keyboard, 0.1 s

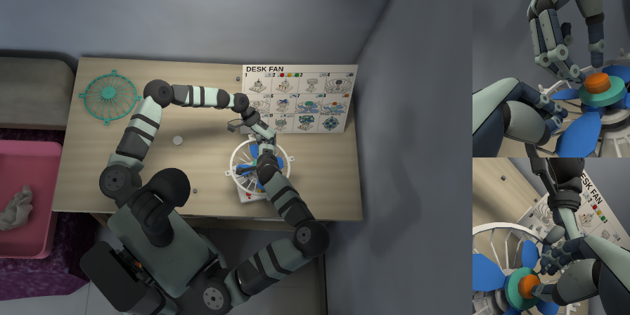R 159 1377 536, 0 100 3, 14 -3 99, 23, tips 11 22 106, 22 57 105, 5 57 105, -8 34 55. L 184 1427 586, 14 82 -55, -89 34 30, 0, tips 13 -39 99, 22 -42 106, 4 -38 104, -9 -35 50. Base. Camera 1580, 5 93 37, 100 -5 0

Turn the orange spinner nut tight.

R> a1 s3 q6 z18 thumb 0 -1 0 index -1 2 0 middle 0 2 0 L> a1
